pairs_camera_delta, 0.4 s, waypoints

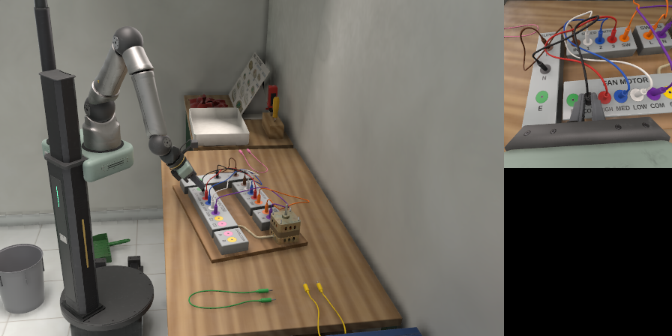R -185 59 1838, 55 62 56, 36 42 -83, 11. Base. Camera 1805, 5 -90 -43

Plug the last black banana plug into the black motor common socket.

position x=+3 y=-1 z=+1 rotation rx=-2.1 ry=-2.2 rz=+4.4 grip=-10 | base forward=+0 left=+0 turn_left=+0.0
